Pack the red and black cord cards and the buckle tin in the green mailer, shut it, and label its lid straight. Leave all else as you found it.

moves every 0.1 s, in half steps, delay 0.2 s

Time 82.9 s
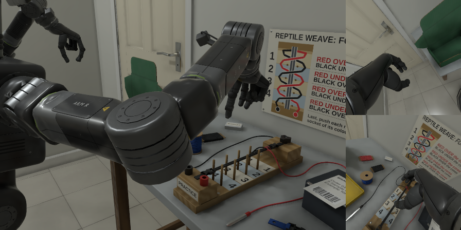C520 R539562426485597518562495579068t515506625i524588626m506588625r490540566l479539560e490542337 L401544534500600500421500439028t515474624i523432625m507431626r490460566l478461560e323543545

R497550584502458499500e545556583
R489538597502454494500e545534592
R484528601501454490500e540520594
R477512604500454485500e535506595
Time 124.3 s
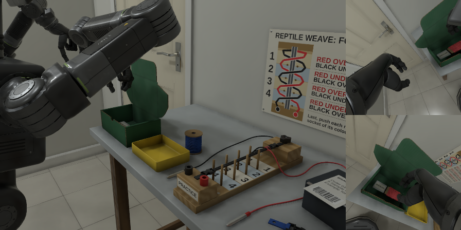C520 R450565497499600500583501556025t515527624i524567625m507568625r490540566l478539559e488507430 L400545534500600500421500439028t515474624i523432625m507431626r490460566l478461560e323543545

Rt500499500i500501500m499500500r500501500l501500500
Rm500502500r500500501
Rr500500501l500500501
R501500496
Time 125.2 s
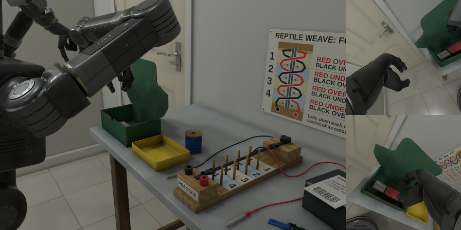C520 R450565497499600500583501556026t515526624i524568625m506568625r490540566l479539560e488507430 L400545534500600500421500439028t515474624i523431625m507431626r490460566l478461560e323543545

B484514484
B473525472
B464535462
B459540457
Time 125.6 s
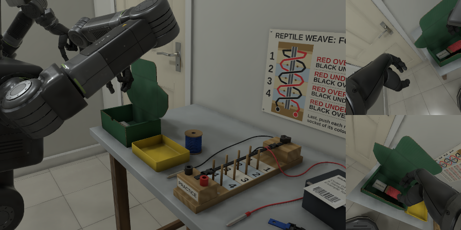C520 R449565495499600500584501554026t515526624i524568625m506568625r490540566l479539560e484507427 L400545534500600500419499441028t515474624i523431625m507431626r490460566l478461560e322543546

B457542455
L504500501500500500500 B459540456
B465535462
L509500498 B471528469
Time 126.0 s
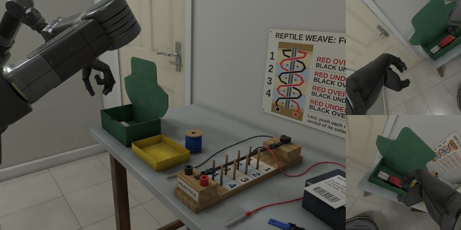C520 R433564485499600500590500544026t515526624i524568625m506568625r490540566l479539560e462506414 L389544529500600500413500451028t515474624i523431625m507431626r490460566l478461560e315543551

B481517480
hold
hold
hold
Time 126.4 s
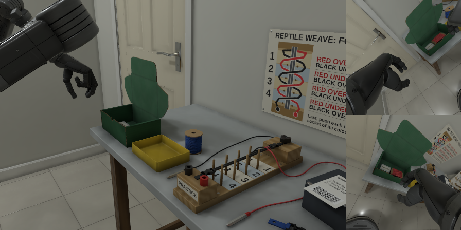C520 R421565479500600500594500535026t515526624i524568625m506568625r490540566l479539560e444507405 L382544527501600500409500459028t515474624i523431625m507431626r490460566l478461560e311543555

hold
hold
hold
R497496497
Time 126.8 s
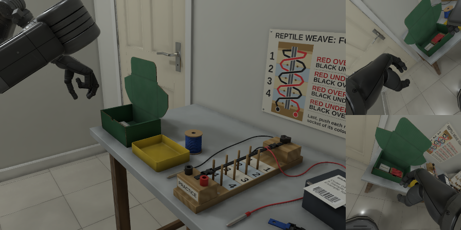C520 R423565478499600500594501535026t515526624i524568625m506568625r490540566l479539560e444507404 L384545526500600500409500459028t515474624i523431625m507431626r490460566l478461560e311543555

hold
hold
hold
hold
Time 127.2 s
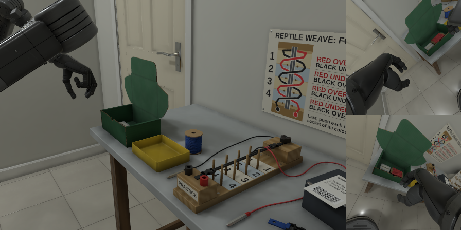C520 R422565479499600500594501535026t515526624i524568625m506568625r490540566l479539560e443507405 L383545526500600500409500459028t515474624i523431625m507431626r490460566l478461560e310543555

R514484502505498497500 L511510491500500494500t500499500m500501500
R533470509507494496500 L525524484500498485500i500501500
R556452516512492493500 L543544475500498479500
R569440520517490492500 L557556468502498471500
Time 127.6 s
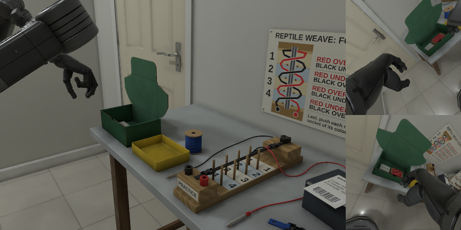C520 R423564479500600501594500535026t515526624i524568625m506568625r490540566l479539560e444507404 L384545526502600500409502459028t515474624i523431625m507432626r490460566l478461560e310543555

R578432524520488489500 L564566464501498467500
R578430524520486489500e511500455 L566568465502496465500
R580430525520486489500e509502461 L566568465500496465500
R580428525520488489500e509506469 L567568463500498465500
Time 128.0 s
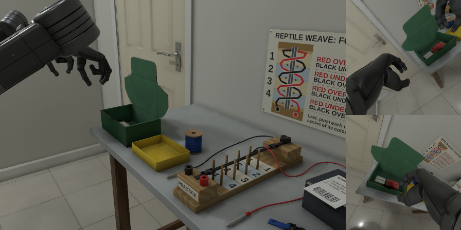C520 R436553484505599511591491541026t515526624i524568625m506568625r490540566l479539560e446507396 L395556521519598500411518458026t515474624i523432625m507432626r490460566l478461560e310551555

R582434525520488489500e510512472 L567570463500498465500
R584440526520486487500e511516474 L567570463502496465500
R590460528522486488500e516526482 L564568464502496465500
R590480528522486488500e519536483 L562564466501498467500
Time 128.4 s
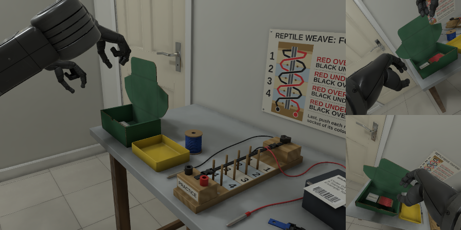C520 R453539490510596524585479548026t515526624i524568625m506568625r490540566l479539560e448508390 L409570514542591501419538456026t515474624i523432625m507432626r490460566l478461560e314563553

R575500521520488489500 L547552472499498473500
R552508515515492492500 L533536480499498481500
R525504507509496496500 L515516490501498490500
R506500502 L505504495
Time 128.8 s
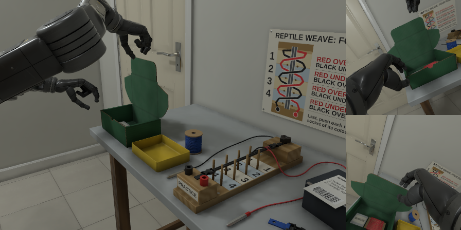C520 R472535496515591540578464552026t515526624i524568625m506568625r490540566l479539560e452515386 L423584507561579501430555454026t515474624i523432625m507432626r490460566l478461560e320582547

R498498499
R498500499
hold
hold
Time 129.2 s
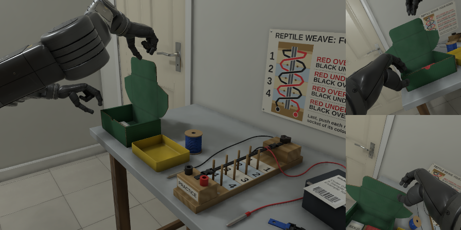C520 R474535497516589542577462552026t515526624i524568625m506568625r490540566l479539560e452516386 L425585507564577502432557454026t515474624i523432625m507432626r490460566l478461560e321583546

hold
R496498499 L498496499
hold
hold
hold
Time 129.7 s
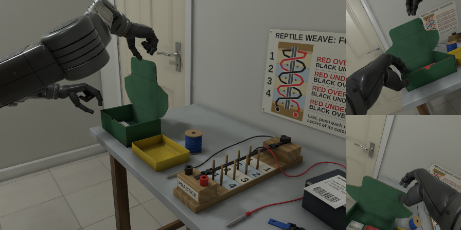C520 R474535498516589542577462552026t515526624i524568625m506568625r490540566l479539560e452516386 L425585507564577502432557454026t515474624i523432625m507432626r490460566l478461560e321583546

R501508504 L509508498
R503522511 L519520499
R504532516 L527530501500502500500
R506534516 L529532502
R504530514 L527530501
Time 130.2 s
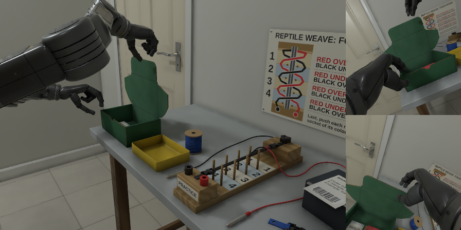C520 R474537499515589542577462552026t515526624i524568625m506568625r490540566l479539560e452517387 L426587507563577502432557454026t515474624i523432625m507432626r490460566l478461560e322584546

R503526511 L523526500
R503514505e500502508 L513514499
hold
R499496498 L499498498
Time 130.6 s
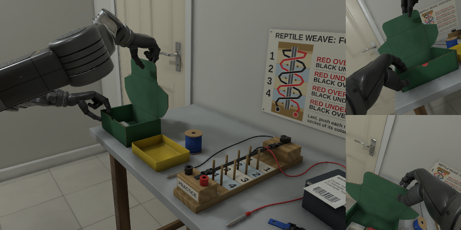C520 R475544502515589542577462552026t515526624i524568625m506568625r490540566l479539560e453521390 L432593507563577502432557455026t515474624i523432625m507432626r490460566l478461560e324588544

Rt500502500i500498500m500498500 Lt500498500i500503500m500503500
R498498499t500504500i500496500m500496500 Lt500496500i500505500m500506500
Rt500504500i500496500 Lt500496500i500505500
Rt500504500i500495500m500496500 Lt500496500i500505500m500506500
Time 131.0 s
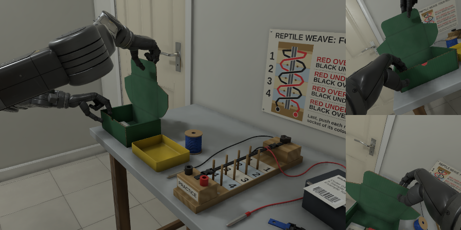C520 R476545502516589542577462552026t515526624i524567625m506567625r490540566l479539560e453520390 L433594507564577502432557455025t515473624i523433625m507433626r490460566l478461560e324588543

Rt500503500i500495500m500496500 Lt500496500i500505500m500506500
Rt500503500i500495500m500496500 Lt500496500i500505500m500506500
Rt500503500i500495500m500496500 Lt500496500i500505500m500506500
Rt500503500i500495500m500496500 Lt500496500i500505500m500506500
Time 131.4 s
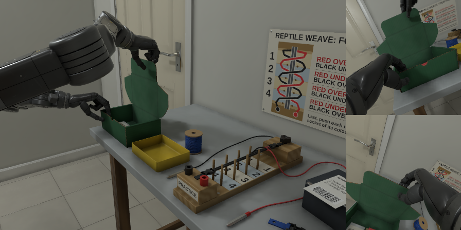C520 R476545502516589542577462552015t515531624i524561625m506562625r490540566l479539560e453520390 L433594507564577502432557455013t515468624i524440626m507441626r490460566l478461560e324588543

Rt500503500i500495500m500496500 Lt500501500i500506500m500505500
Rt500504500i500495500m500495500 Lt500499499i500502499m500501499
Rt500504500i500495500m500495500 Lt500491497i499505498m499503498r500500499l501500499
Rt500504500i500497500m500495500 Lt501481494i498507496m499506496r500500497l501500497
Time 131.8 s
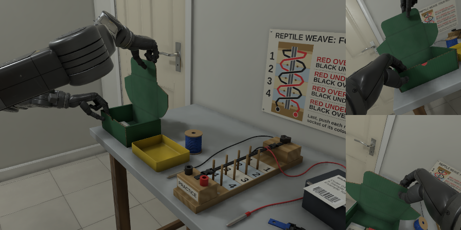C520 R476545502516589542577462552006t515535624i524555626m506557625r490540566l479539560e453520390 L433594507564577502432557455005t515466625i524444626m507448626r490460566l478461560e324588543

Rt500503499i499497498m500499499 Lt502478492i498509496m499508495
Rt501511496i497493497m499497498r500500498l500500498 Li498509496r500500497l501500497
Rt502519492i497490495m499494495r500500497 Li498510496m499508495r500500497l501500497
Rt502520492i497489496m499493496r500500497l501500497
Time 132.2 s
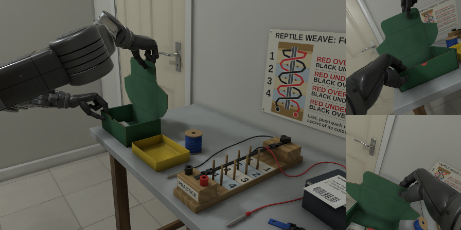C520 R476545502515589542577462552001t515537625i525553626m506552625r490540566l479539560e453520390 L433594507563577502432557454000t516463624i524446625m506449624r490460564l479461557e324588543

R497498497501500498500i497488495m500492496r500500497 L498496499501500498500r500500497l500500498
R483500487504500493500r500500497l501501497
R469502477508500486500r500500497 Lr500499497l500500498
R461504470514500481500r500500497l500500498
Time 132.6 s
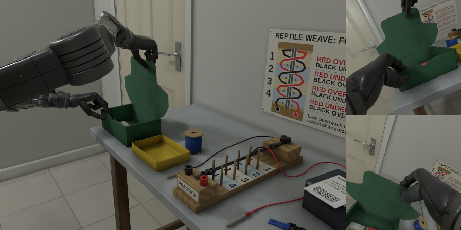C520 R475545502516589542577462552000t515539624i523553626m506552624r490540563l479539557e453520390 L433594507563577501432557454000t516462623i524446625m505449624r490460561l479461554e324588543

R461508470515500475500r500500497l500500498
R465512476518500472500 Lt501482493m501509496r500499498l500499499
R472514482521500471500e508528486
R477518485521500471500r499501498l500501498e509532490 Le501496502
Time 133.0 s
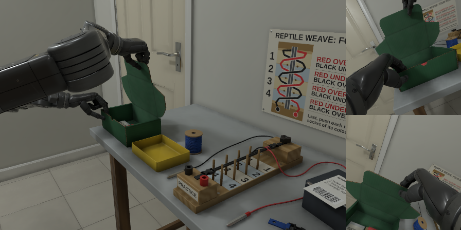C520 R469545498527583549571449548000t515539624i523553626m507552624r490540559l479540554e454523384 L433594507564577501432557454000t516462623i524446625m505449624r490460558l479461553e324588543

R480518484521500469500e508536494 Lr499498499l500499499
R480522484521500469500
R481528486521500469500t501518493r500502499l500501499
R485534487519500468500
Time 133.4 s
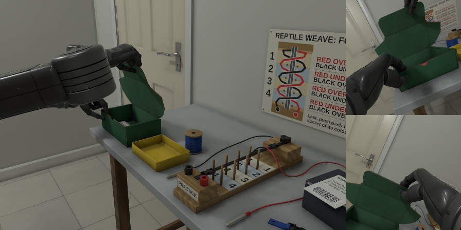C520 R465547495543568560558429539000t516539623i523553626m507552624r490541557l479541551e456529381 L433594507564577502432557454000t516462624i524446625m508450625r490458556l478459551e324588543

R489538488519502470500 L501496498
R490546491519502470500e504556516
R495550495519502470500t500515494i497485494m498490495r500501500e503556518
R502556499519500470500e501558519
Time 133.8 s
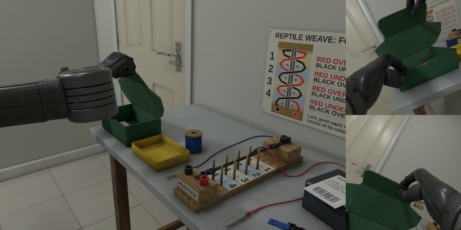C520 R461550493555547569540413527000t516541623i523554626m507553625r490542556l478542551e458539382 L432594507564577502432557454000t516462624i524446625m508450625r490457556l478459551e324588543

R508554502519500470500e498558520
R509546505518500474500e498546520
R507532504512500480500i498488495
R508510502501502496500
